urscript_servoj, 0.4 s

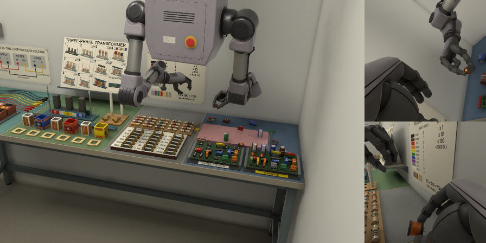R joints 14 -2 77 61 -88 -44, 437 -44 98, -39 53 -75, 58 77 24, 7, tips 14 30 124, 22 61 125, 5 45 63, -12 43 55, -28 40 51. L joints -24 0 127 51 -52 -70, 391 132 174, 53 -24 -81, -48 71 -52, 33, tips 15 -23 124, 23 -71 126, 5 -71 125, -11 -40 66, -27 -38 59. Torso joints 608. Base. Camera -1357 -481 844, 85 30 -42, 35 -94 3
servoj([0.2457, -0.0389, 1.3487, 1.0642, -1.5370, -0.7638]) # right
rq_move(235) # right
set_thumb([0.014, 0.030, 0.124]) # right
set_index([0.022, 0.061, 0.125]) # right
set_middle([0.005, 0.045, 0.063]) # right
set_ring([-0.012, 0.043, 0.055]) # right
set_little([-0.028, 0.040, 0.051]) # right
servoj([-0.4139, -0.0016, 2.2228, 0.8928, -0.9114, -1.2155]) # left
rq_move(166) # left
set_thumb([0.015, -0.023, 0.124]) # left
set_index([0.023, -0.071, 0.126]) # left
set_middle([0.005, -0.071, 0.125]) # left
set_ring([-0.011, -0.040, 0.066]) # left
set_little([-0.027, -0.038, 0.059]) # left
set_torso([0.608])
set_base([0.000, 0.000, 0.0000])

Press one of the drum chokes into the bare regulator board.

servoj([0.1550, -0.0595, 1.4411, 1.2428, -1.3843, -0.6333]) # right
rq_move(255) # right
set_thumb([0.018, 0.042, 0.120]) # right
set_index([0.021, 0.051, 0.122]) # right
set_ring([-0.012, 0.042, 0.056]) # right
set_little([-0.028, 0.041, 0.050]) # right
servoj([-0.4020, 0.0359, 2.1380, 1.2507, -0.8290, -1.5922]) # left
set_little([-0.027, -0.037, 0.059]) # left
